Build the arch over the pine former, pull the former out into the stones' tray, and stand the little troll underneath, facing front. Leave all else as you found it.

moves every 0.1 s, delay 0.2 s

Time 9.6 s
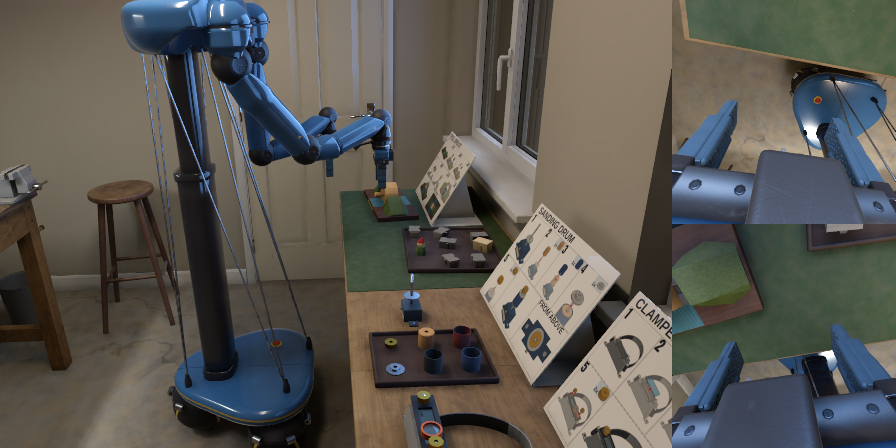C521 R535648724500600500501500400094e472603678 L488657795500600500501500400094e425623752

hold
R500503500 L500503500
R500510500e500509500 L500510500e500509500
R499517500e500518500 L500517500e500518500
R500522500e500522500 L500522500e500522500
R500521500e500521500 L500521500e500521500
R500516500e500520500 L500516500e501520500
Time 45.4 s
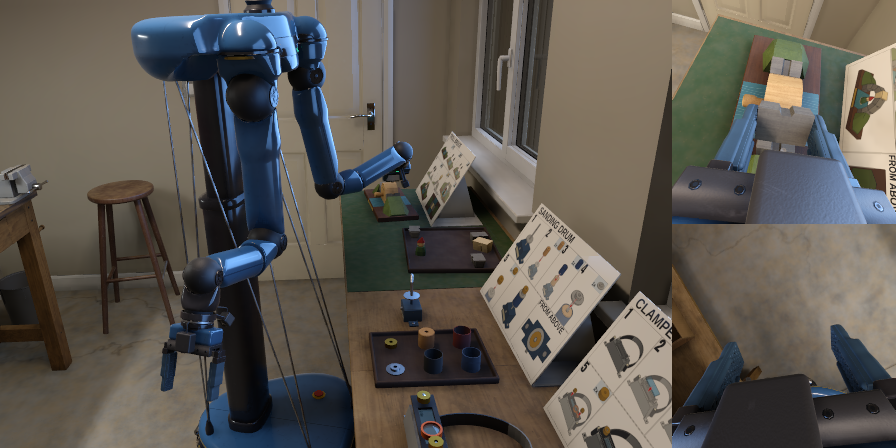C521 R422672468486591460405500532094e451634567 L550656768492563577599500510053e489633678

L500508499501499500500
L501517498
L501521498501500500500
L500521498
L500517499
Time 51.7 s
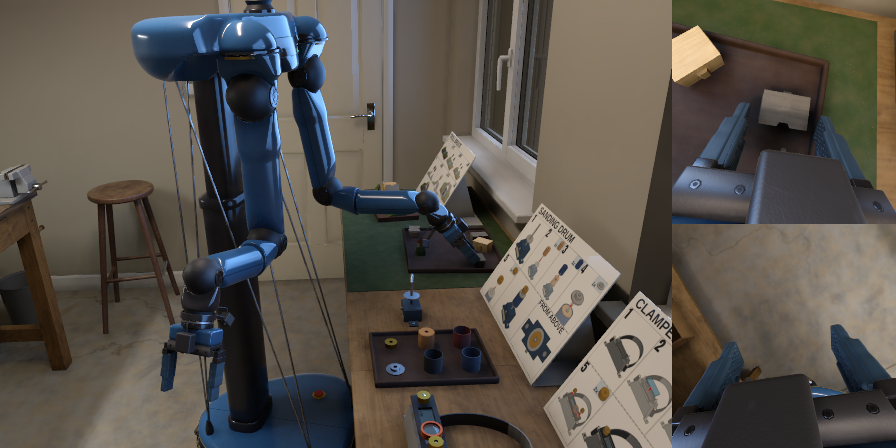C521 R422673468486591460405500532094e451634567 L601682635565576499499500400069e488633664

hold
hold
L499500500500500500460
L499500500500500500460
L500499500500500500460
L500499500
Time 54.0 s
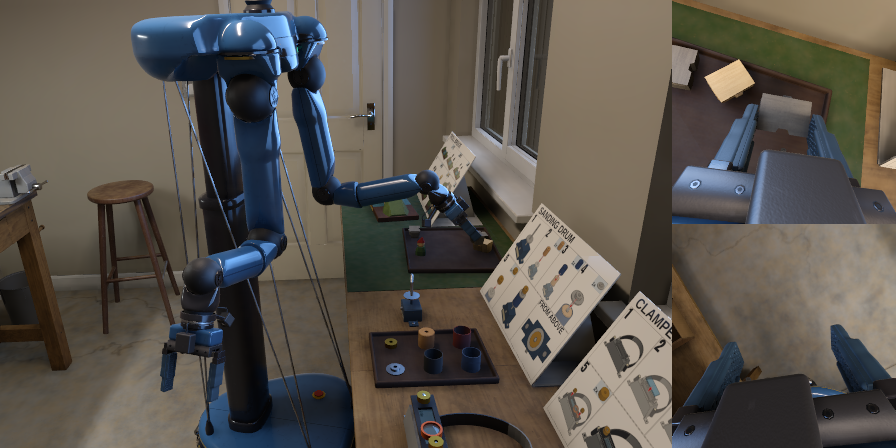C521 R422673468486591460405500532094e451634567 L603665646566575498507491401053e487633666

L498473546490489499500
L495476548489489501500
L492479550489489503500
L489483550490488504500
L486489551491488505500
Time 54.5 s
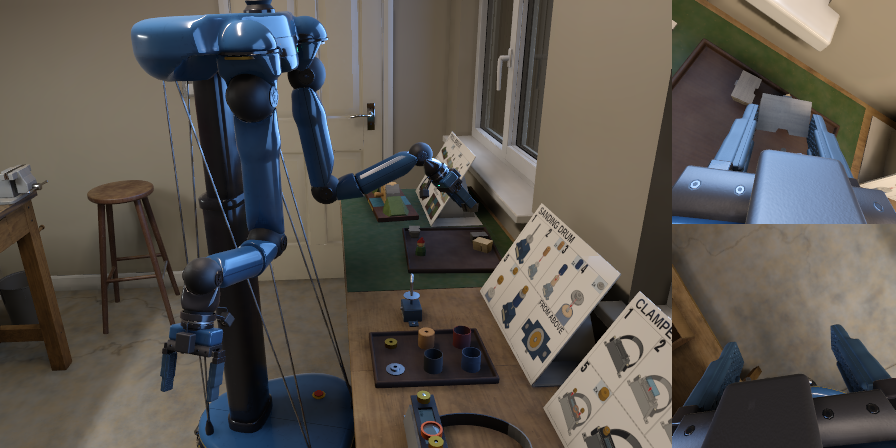C521 R422673468486591460405500532094e451634567 L602650671567574496527471408053e487633669

L485493552492488506500
L483495552492488508500
L481497551492488509500
L481498551493488508500
L481498552493488508500
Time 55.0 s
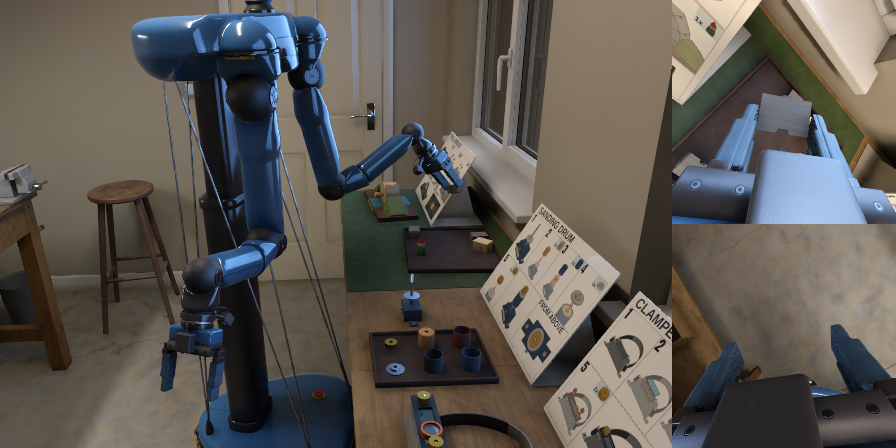C521 R422673468486591460405500532094e451634567 L595644700560580497549460423053e493632675

L481498552493488508500
L481498552494487509500
L481498551494487508500
L480497551494487508500
L480498551495487508500
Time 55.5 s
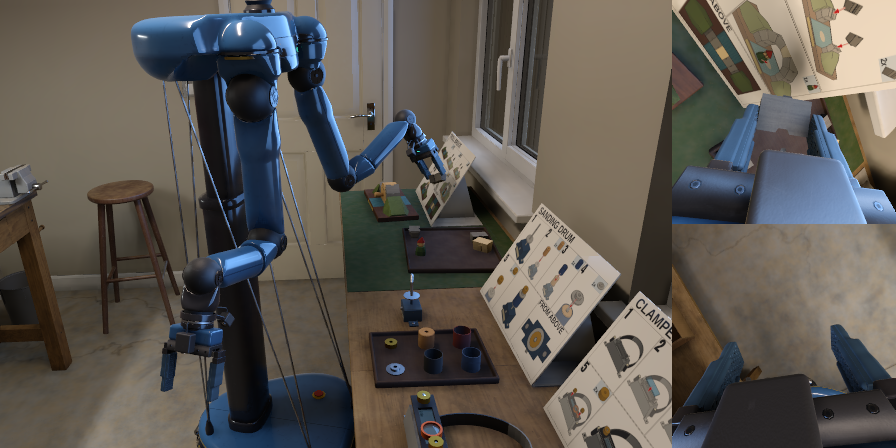C521 R422673468486591460405500532094e451634567 L585643728548588498571460443053e501629687

L479499551495486509500
L477501550494486509500
L475504549494487509500
L473507547493487510500
L471509546492487511500
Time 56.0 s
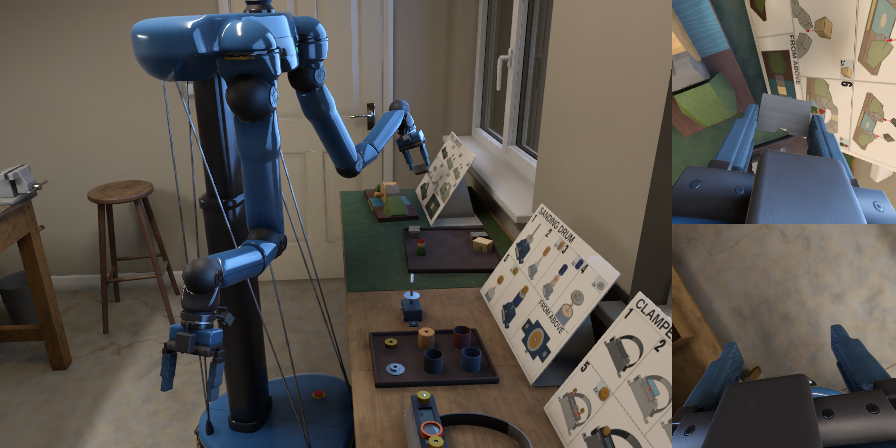C521 R422673468486591460405500532094e451634567 L574642757534594497589467468053e507621704

L469511543492487512500
L468513541492487512500
L468514539492488512500
L470514537493489511500
L475511529495491509500
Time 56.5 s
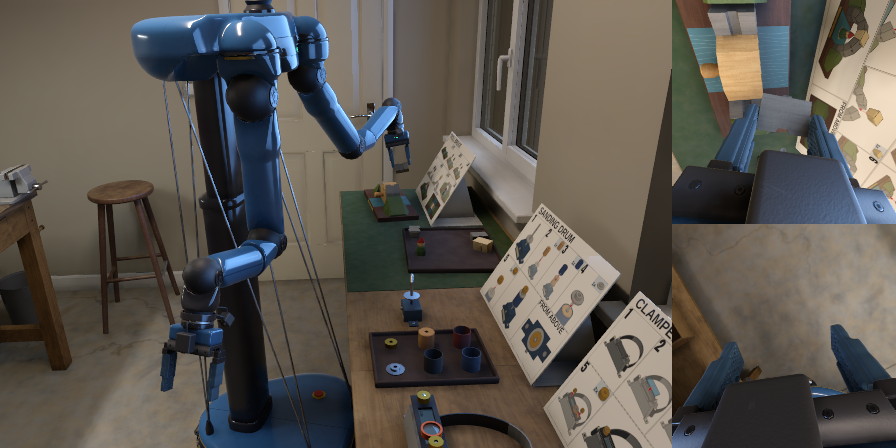C521 R422673468486591460405500532094e451634567 L558648781515598488599485495053e509609722

L482507521497493507500
L491503511499497504500
L497500503500499502500
L500500500
hold
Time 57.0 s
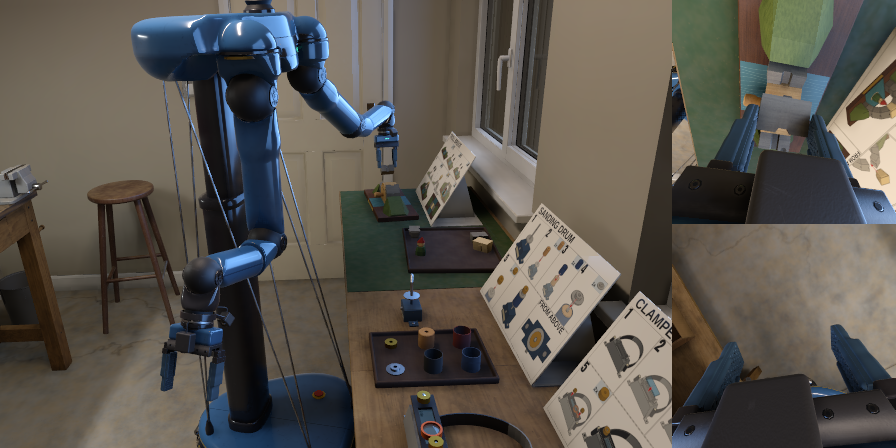C521 R422672468486591460405500532094e451634567 L547653796502598480600500510053e510595736

hold
L500508499500500499500
L500517499
L500521499500500499500
L500520500
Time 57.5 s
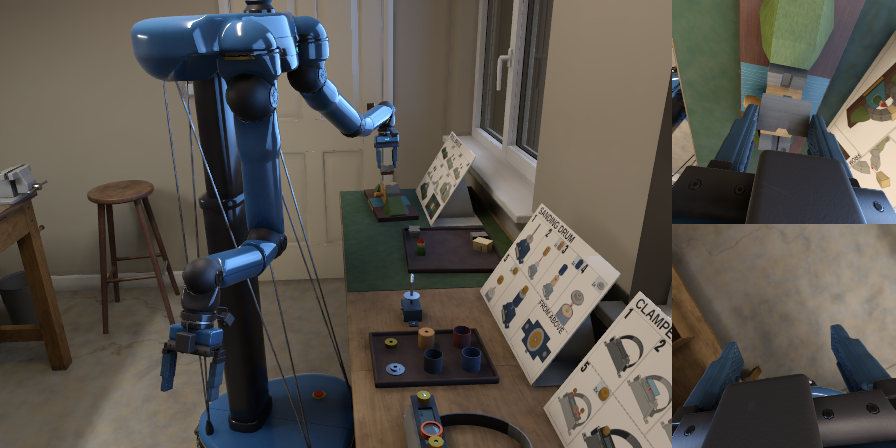C521 R422672468486591460405500532094e451634567 L547655796502598481599500510053e510595736

L500518500
L500513500
L500508500
L500506500
hold
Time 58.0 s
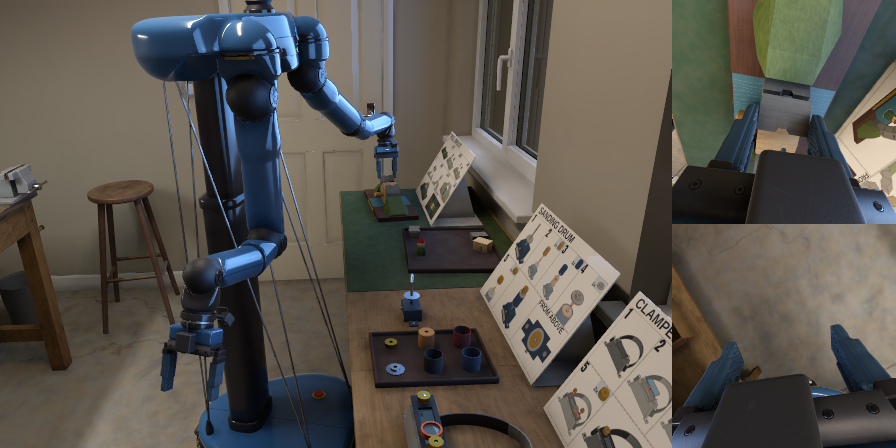C521 R422672468486591460405500532094e451634567 L547665795502598480599500510053e510594736

hold
hold
L500501500500499500513
hold
hold
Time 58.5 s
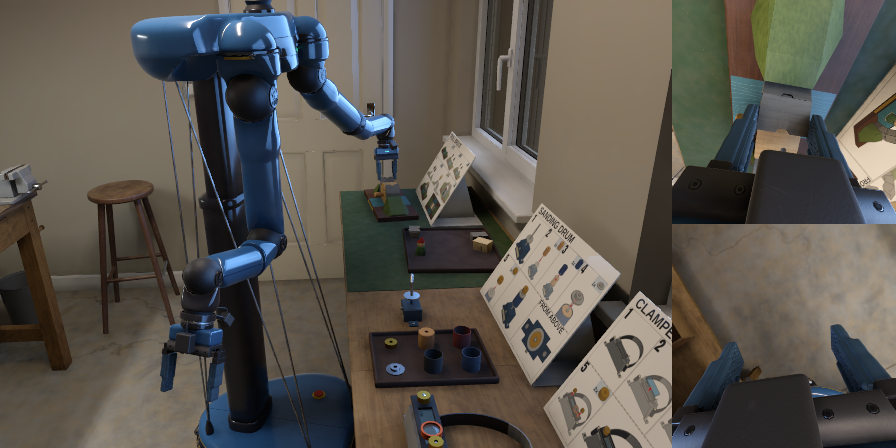C521 R422673468486591460405500532094e451634567 L547666795502598481599500510053e510593737

hold
hold
hold
L500487500
L501476500501500499500
L504477492504500499500
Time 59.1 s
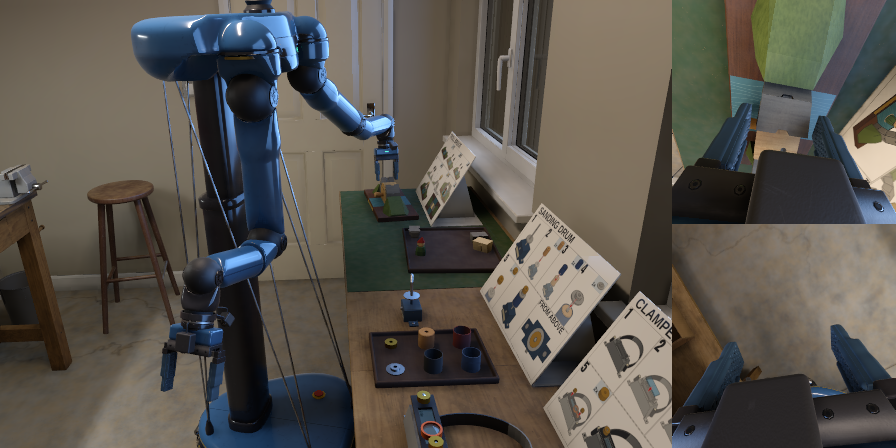C521 R422673468486591460405500532094e451634567 L547667795502598481599500511066e510593737

L506483482507500498500
L508485476507501498500
L511487469509500498500
L514490460511500497503
L517494453511500497500
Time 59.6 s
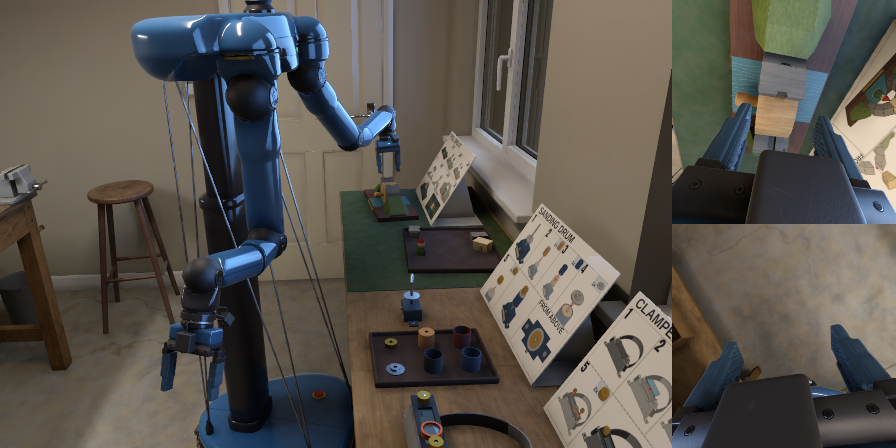C521 R422672468486591460405500532094e451634567 L549656789505599489599496510066e508607726

L520496452509500497500
L522499451507500498500
L523501451506500499500
L524503452504499499500
L524505453502499499500
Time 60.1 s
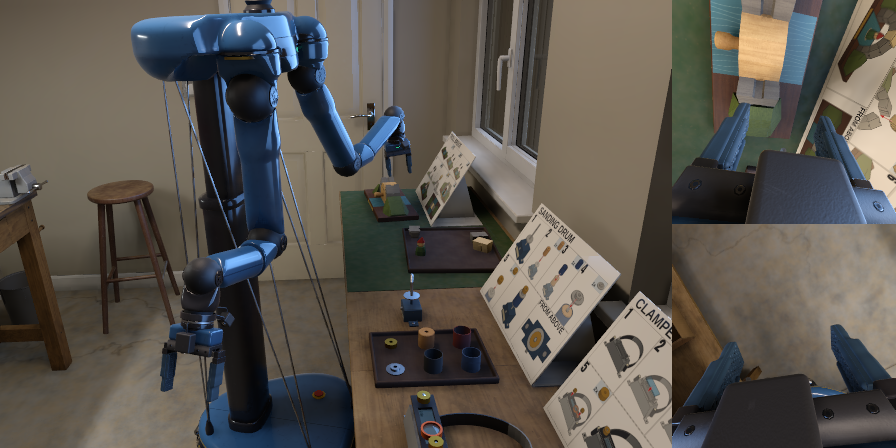C521 R422673468486591460405500532094e451634567 L558652765511599508599489509069e504623703

L524506453501500500500
L525506453501500500500
L526506453501499500500
L525506453501499500500
L525506453501499499500
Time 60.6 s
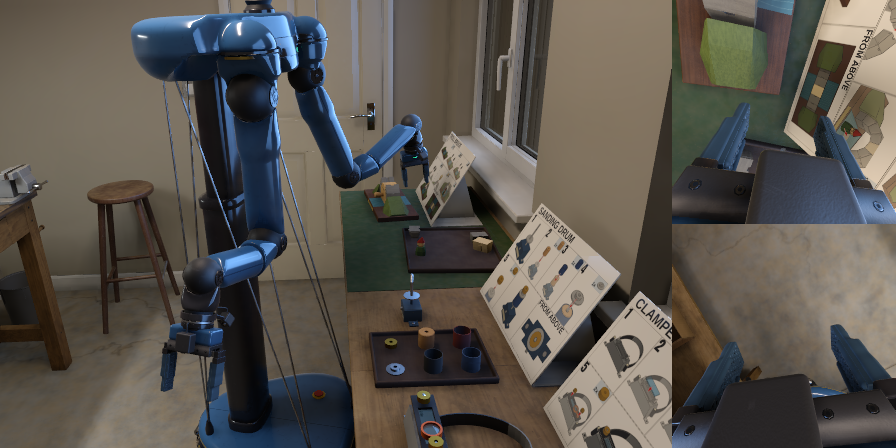C521 R422673468486591460405500532094e451634567 L571655738511598514599487510069e504628688

L525506454501500499500
L526506454501500500500
L527507455502500501500
L529509456502501502500
L531510459502501502500
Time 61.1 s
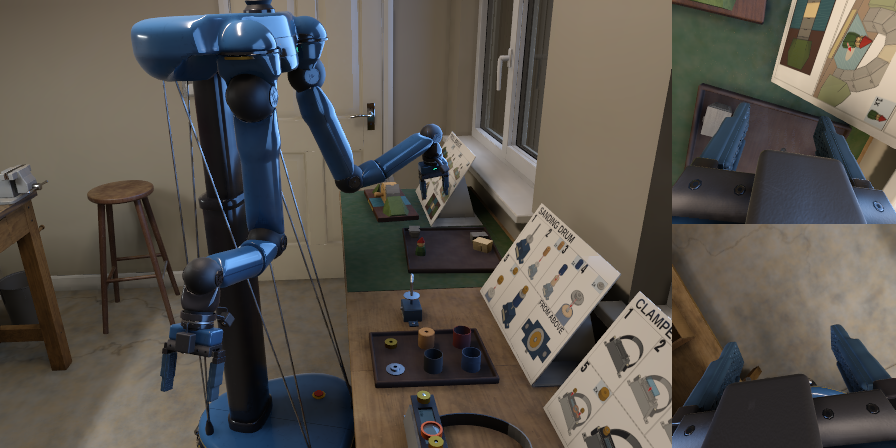C521 R422673468486591460405500532094e451634567 L585658712511598517599487511069e507628679

L533511461502501503500
L534512462502502504500
L536513465503502505500
L535514468503503505500
L531511473502503504500
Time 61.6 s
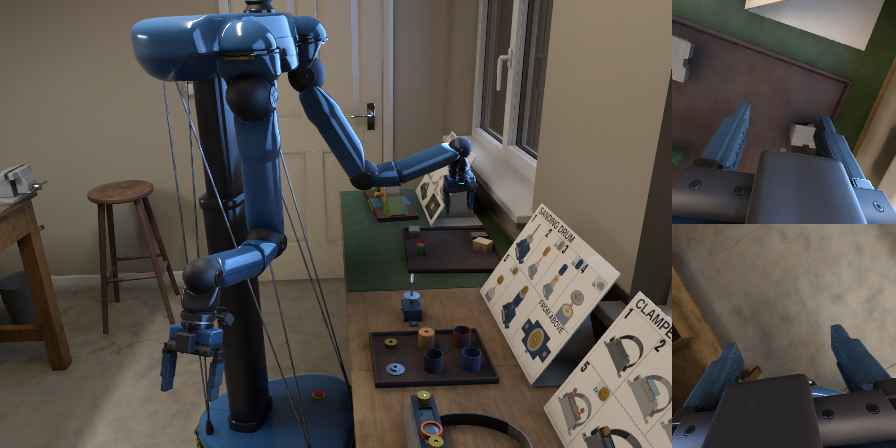C521 R422673468486591460405500532094e451634567 L602664689506597522599492508069e520623672

L524509479501502504500
L515505488501501502500
hold
hold
hold
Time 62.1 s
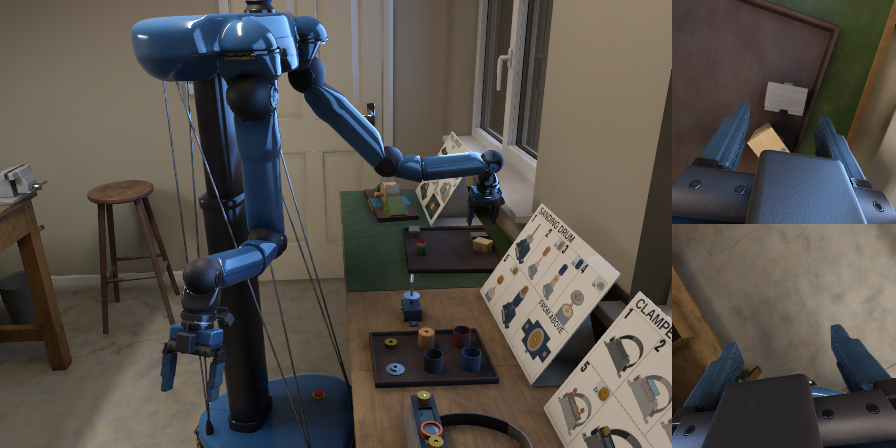C521 R422673468486591460405500532094e451634567 L616670676499597526600500505069e537611665

L500501501
L500506502
L500512503
L499517505
L499520506
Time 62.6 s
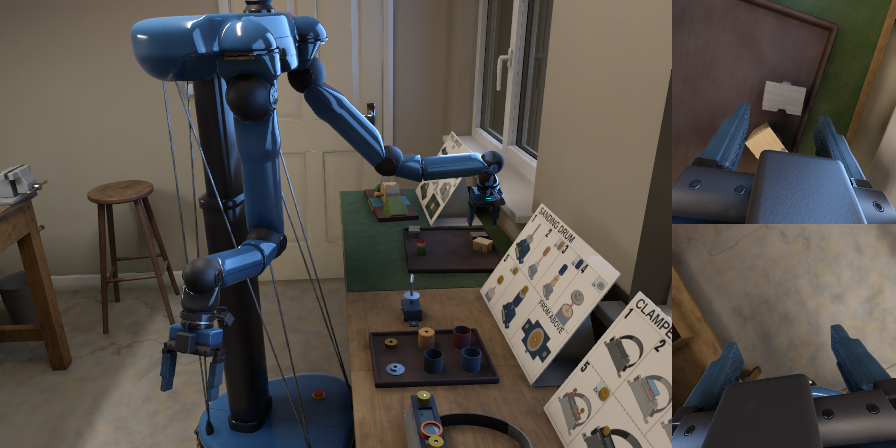C521 R422673468486591460405500532094e451634567 L616671676499597526600500504069e537611665

L499520506
L499518505
L499514504
L500510503
L500505502499500500500
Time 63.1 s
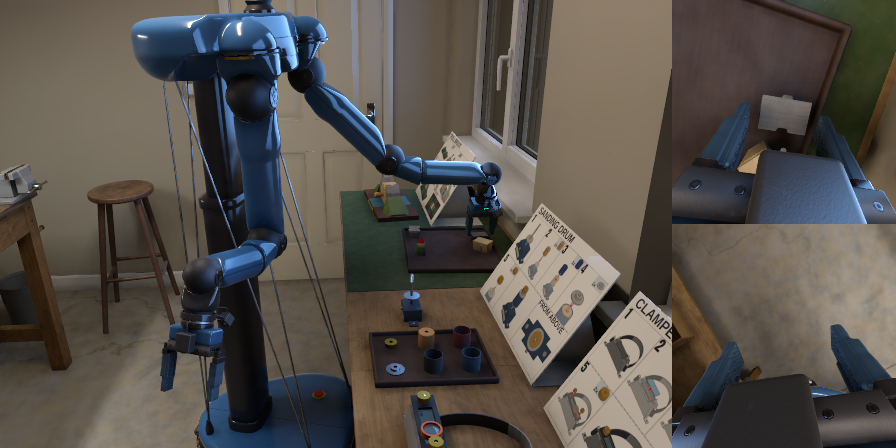C521 R422672468486591460405500532094e451634567 L616682679499597526600500504069e538610667

L500501501
L500500500500500500500
L500500500500500500460
L500500500500500500460
L500499500500500500460
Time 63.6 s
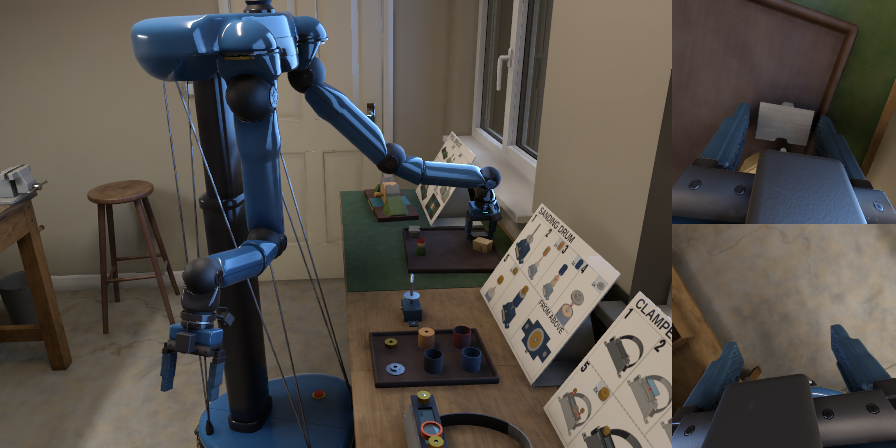C521 R422673468486591460405500532094e451634567 L616685680499597525600500505069e539609667

hold
hold
L500500500500500500460
L500500500500500500490
L500500500500500500490
L500500500500500500490
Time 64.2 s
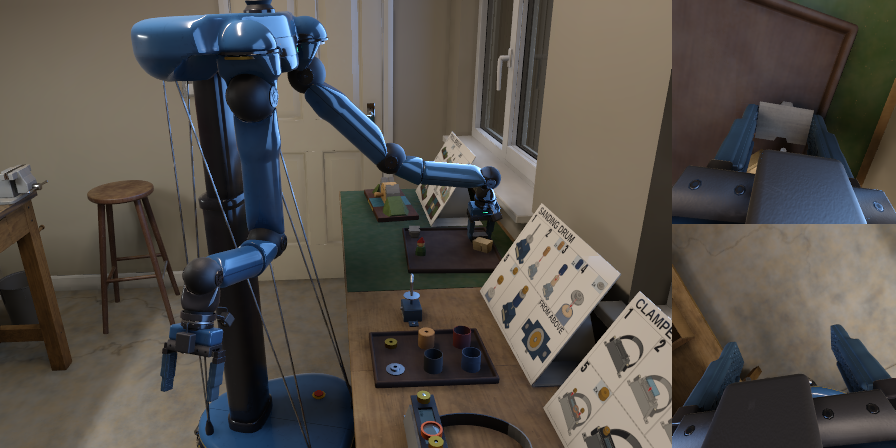C521 R422673468486591460405500532094e451634567 L616684680499597525600500505053e539609667

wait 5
L499488501
L496475502
L488467507499499498500
L478465512498499496500
L469465517497499495500
L464468521497499495500
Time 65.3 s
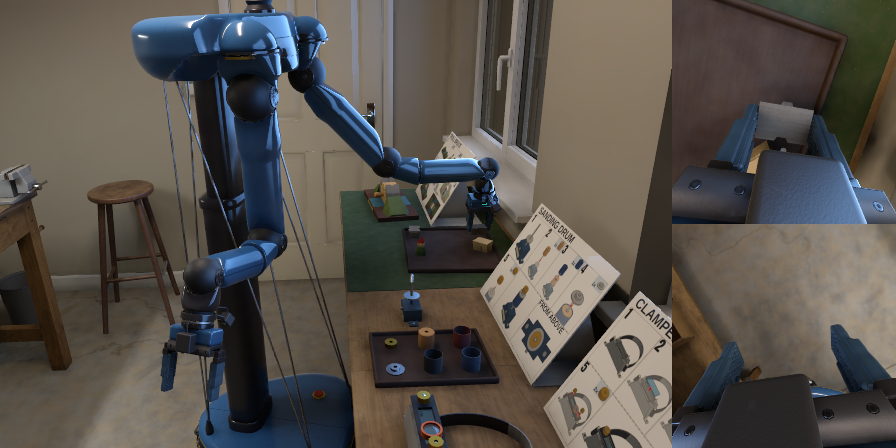C521 R422673468486591460405500532094e451634567 L614675681500597525600498505053e534614668

L463473527497499495500
L464478532497499496500
L465484537497499497500
L467488541497500498500
L469493544497501498500
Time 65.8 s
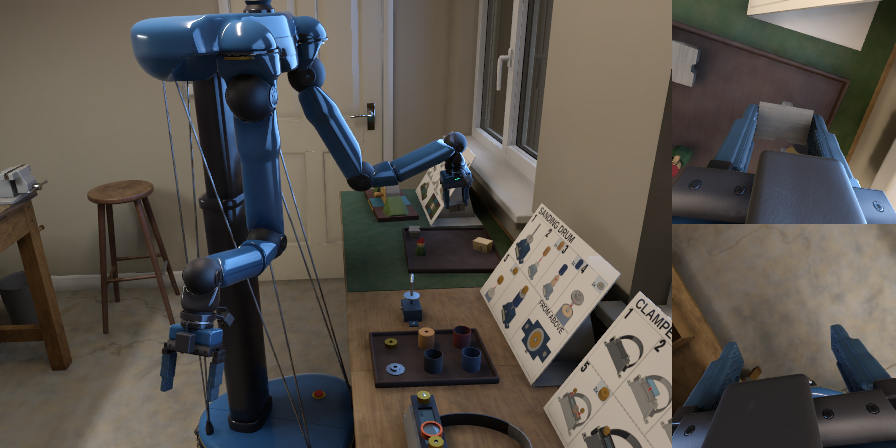C521 R422673468486591460405500532094e451634567 L596659694510598519599488507053e514626674

L472497546498501499500
L474500548498501500500
L476502548497500501500
L479506549495500502500
L481510549494500503500
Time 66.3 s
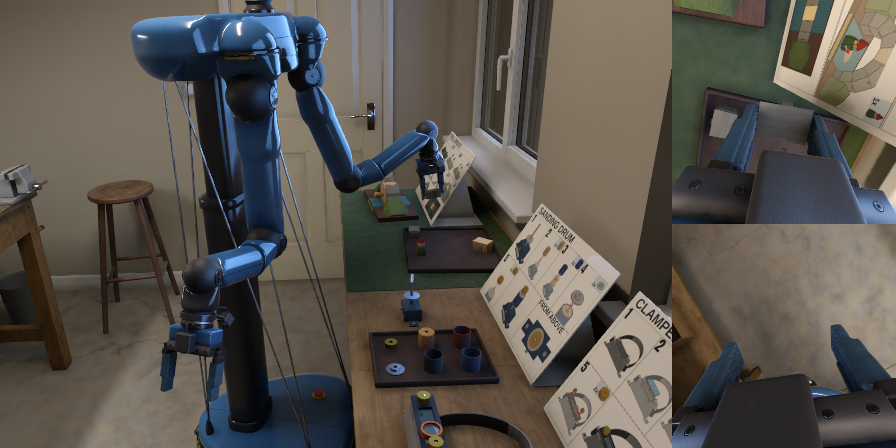C521 R422673468486591460405500532094e451634567 L580656719514598513599486506053e505629681

L485514548494500505500
L489517545493499506500
L492516537493499506500
L496514527495499505500
L499508515498500503500
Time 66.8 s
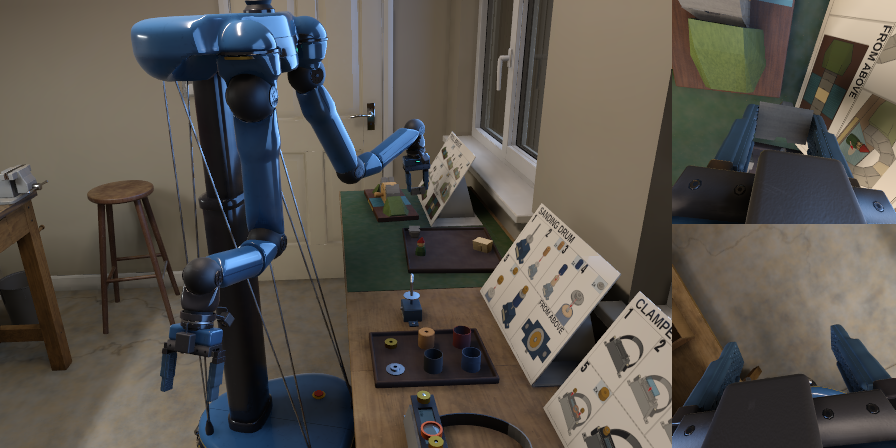C521 R422673468486591460405500532094e451634567 L571662745506600501600494508053e508624695

L499502505
L499499500500500500500
L500499499
hold
hold
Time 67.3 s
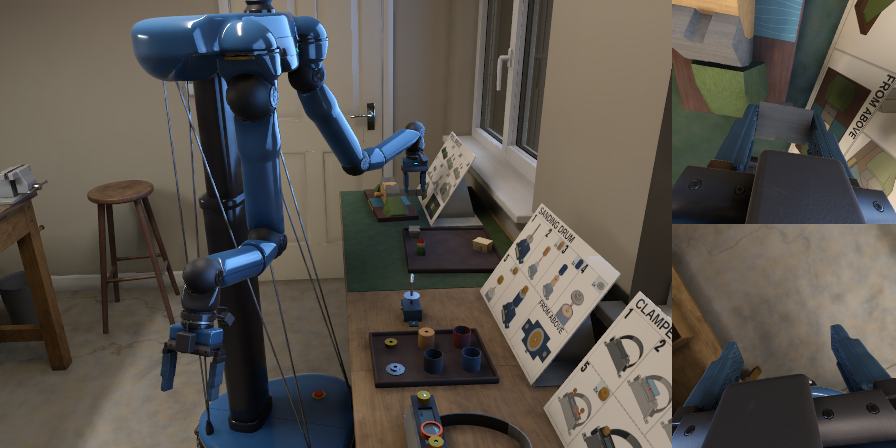C521 R422673468486591460405500532094e451634567 L570666753501600496600499508053e512620702

hold
R500498500 L500498500
R500493500e500493500 L500492500e500492500
R500484500e500484500 L500483500e500484500
R500478500e500479500 L500478500e500479500
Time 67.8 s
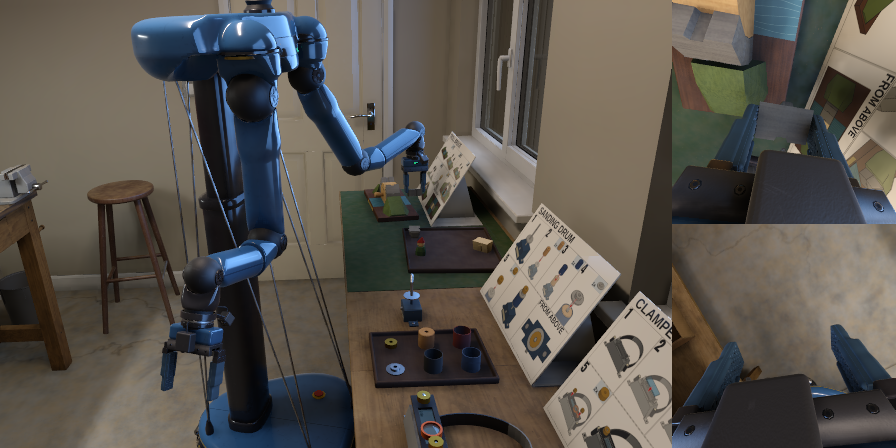C521 R422672468486591460405500532094e451634567 L570666753501600496600499508053e512620702

R499478500e500479500 L499478500e500479500
R499482500e500479500 L499481500e500480500
R500489500e500486500 L500489500e500486500
hold
hold
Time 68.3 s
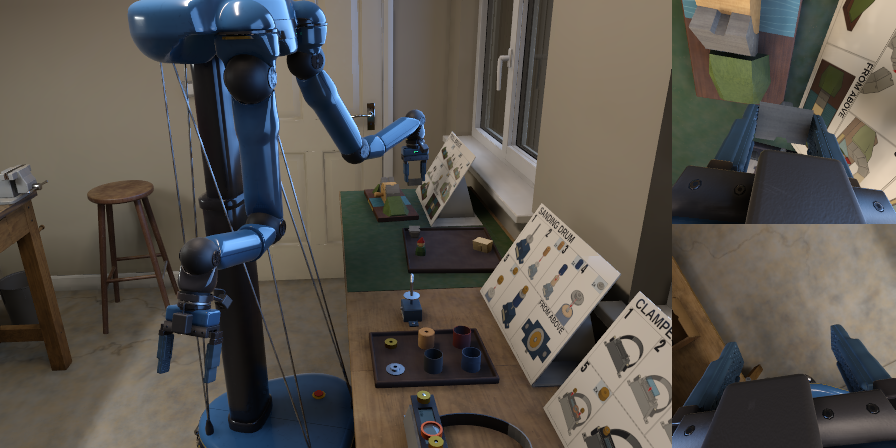C521 R422661468486591460405500532094e451624567 L570655753501600496600499508053e512610702

hold
hold
L502496509499500500500
L504493520498499500500
L503491531496499501500
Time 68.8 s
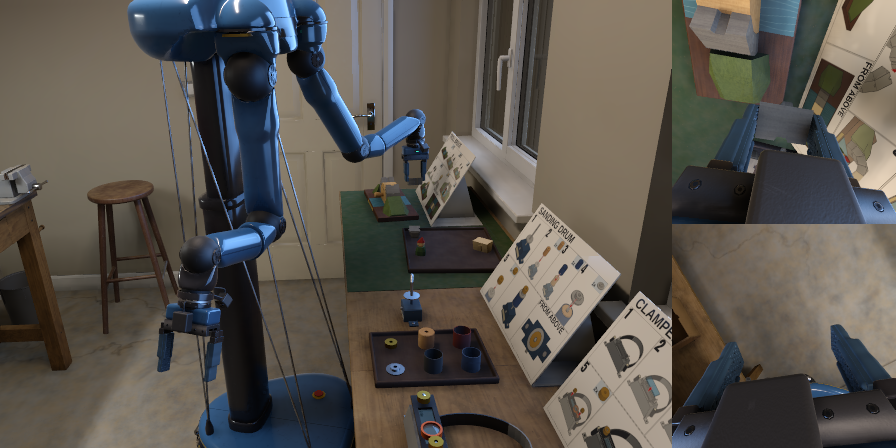C521 R422661468486591460405500532094e451623567 L570655753501600495600500508053e512609702

L500491539495499501500
L494492544495500499500
L486494543495500498500
L476495538496499499500
L468497532497499499500
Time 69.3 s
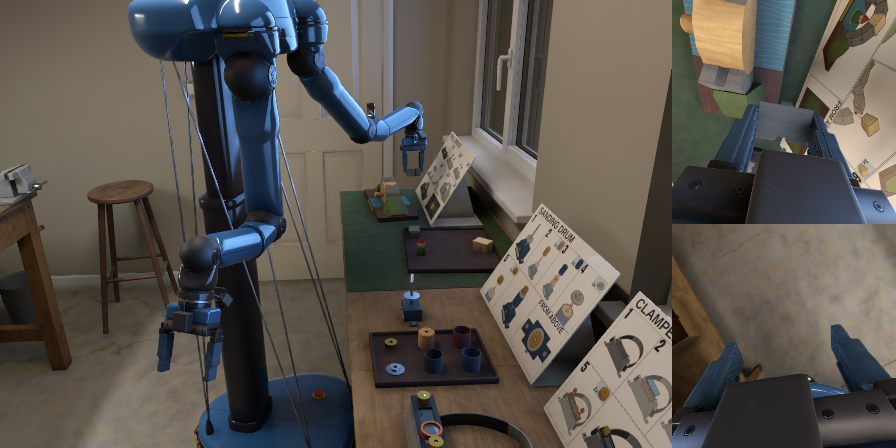C521 R422661468486591460405500532094e451623567 L570651773501599487600501509053e518596717

L463499524498500499500
R500500499 L462499518498500500500
L468500512
L477500507
L488501503
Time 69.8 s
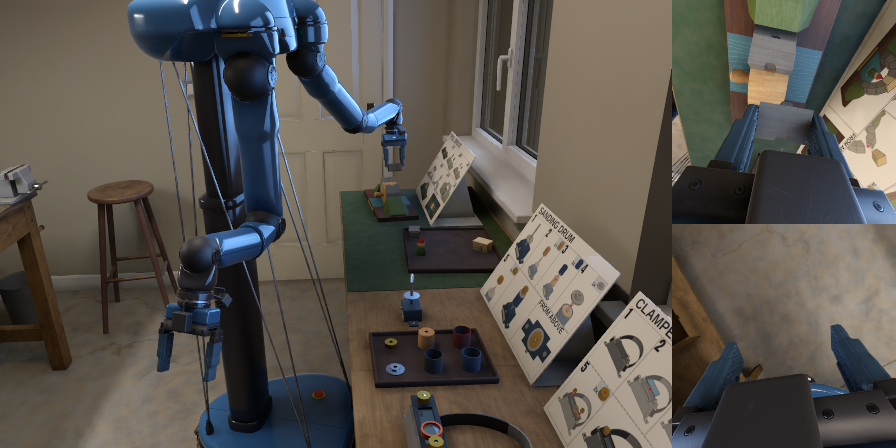C521 R422661468486591460405500532094e451623567 L552650788502598481599500510053e512590729

hold
hold
L500499500
hold
hold
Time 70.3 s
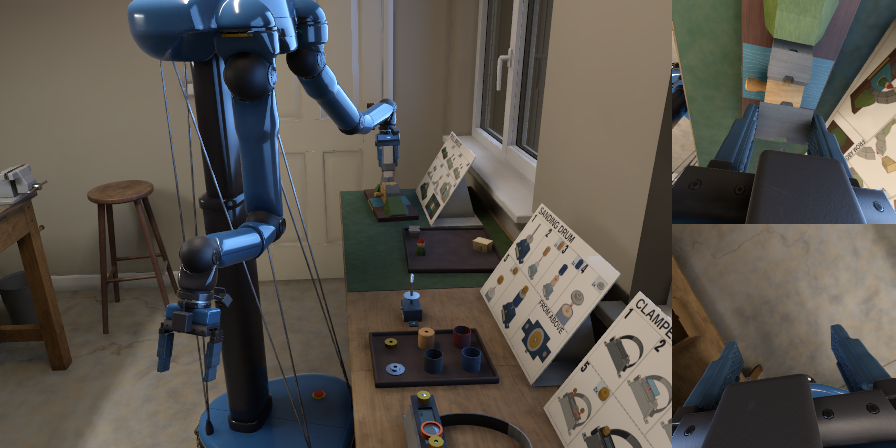C521 R422661468486591460405500532094e451623567 L548650789502598481599500510053e509591730

L500508500
L500516500
L500520500
L500521500
L500517500
L500512500
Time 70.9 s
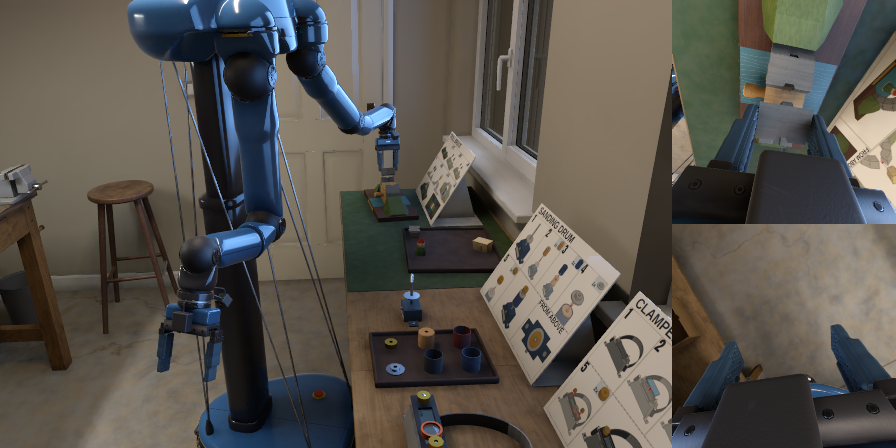C521 R422661468486591460405500532094e451623567 L547656789501598481599501510053e509590730

L500508501
L500505500
L500502500
hold
L500500500
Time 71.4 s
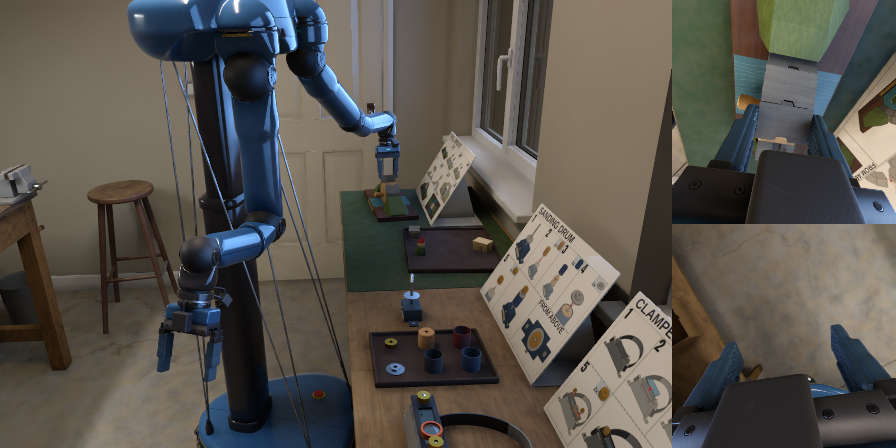C521 R422661468486591460405500532094e451623567 L548663789502598481599500510053e510589731

hold
L499500500500499500513
hold
hold
L500500500
hold
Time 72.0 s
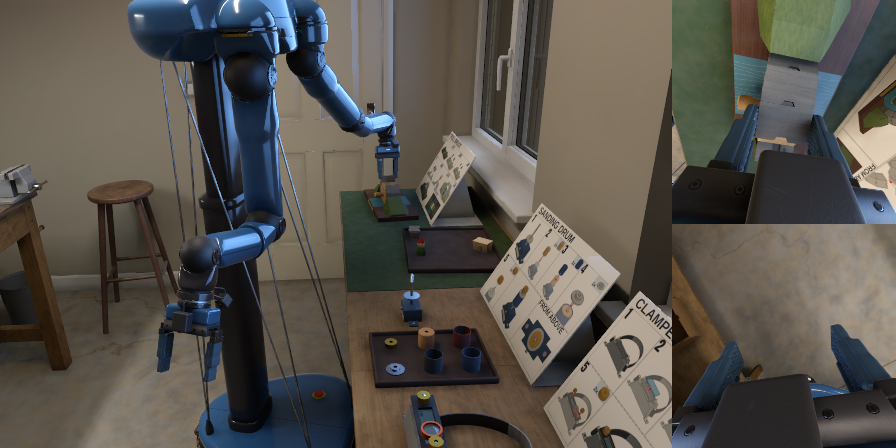C521 R422661468486591460405500532094e451623567 L547663789502598481599500511053e509589731

hold
hold
hold
L501487501500501500500
L502475500500503499500
L508472491501509498500
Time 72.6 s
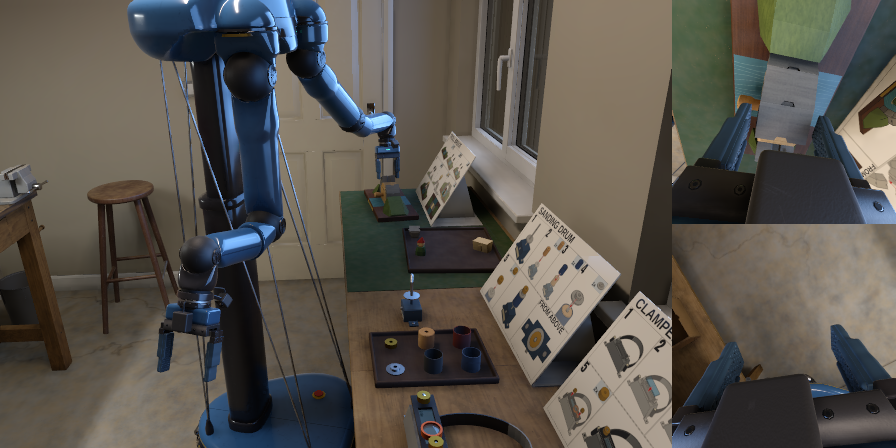C521 R422661468486591460405500532094e451623567 L547662789502598481599500511066e509589731

L514475481501515498500
L517482475502518498500
L517489472502518497503
L516495470502518497500
L514498468502519497500
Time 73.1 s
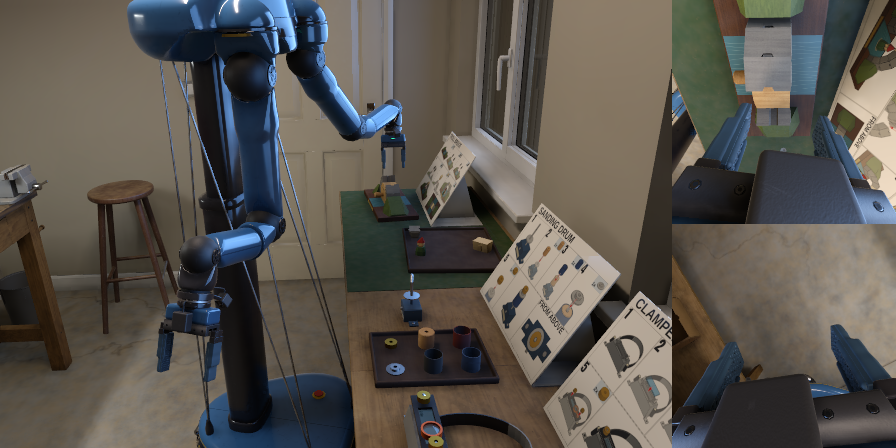C521 R422661468486591460405500532094e451623567 L554650781501599484599496488066e510595724

L512501466501519497500
L511503466501518497500
L511505464502518498500
L510507463502518498500
L509509462501518497500
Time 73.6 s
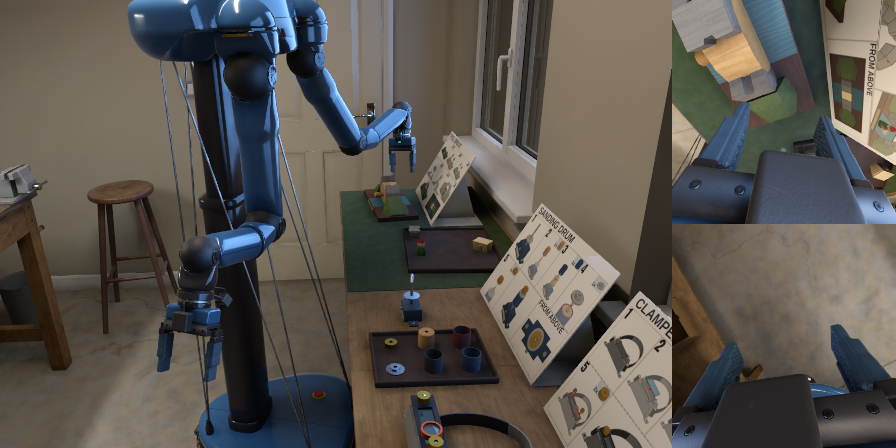C521 R422661468486591460405500532094e451623567 L560650763502599487588492454069e510605711

L508510461501518497500
L507510462502518498500
L507511462502519498500
L506511462501519498500
L505511462501518498500
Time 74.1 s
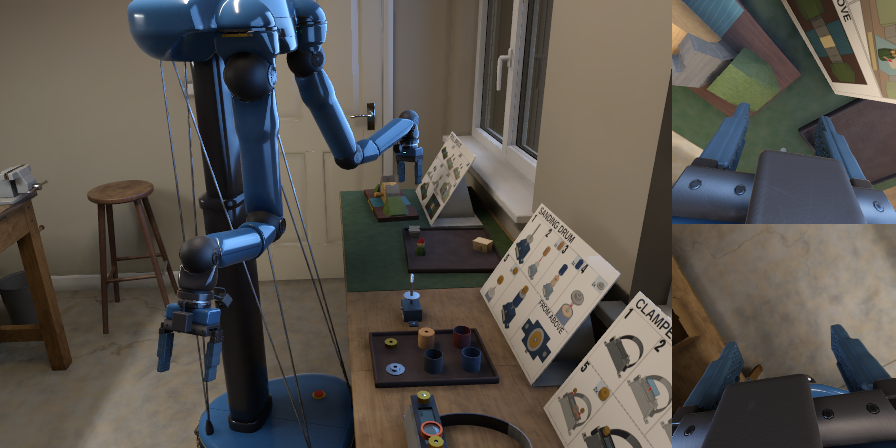C521 R422661468486591460405500532094e451623567 L565655742502599490567491426069e506613696

L504511463502518498500
L502512464502518499500
L500512465503518499500
L499512466503519499500
L498512467502519500500
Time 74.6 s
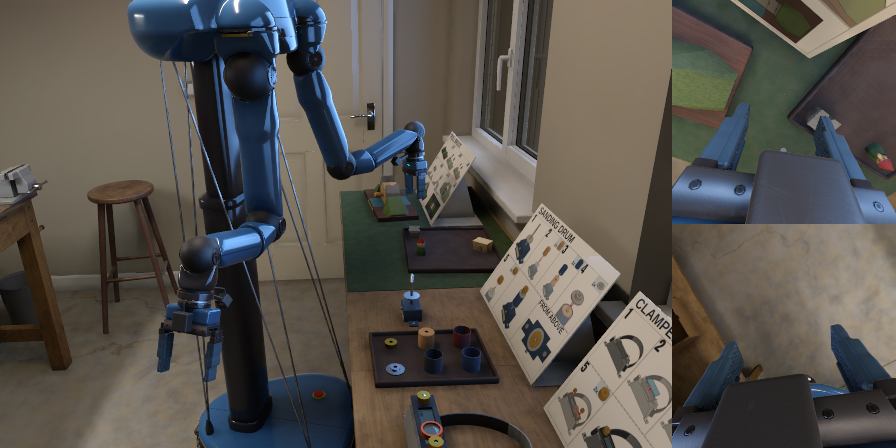C521 R422661468486591460405500532094e451623567 L566661721502600493537493407069e500618684

L497512468502518501500
L496512469503517501500
L496512471503516500500
L495510477502514500500
L496507483501510501500
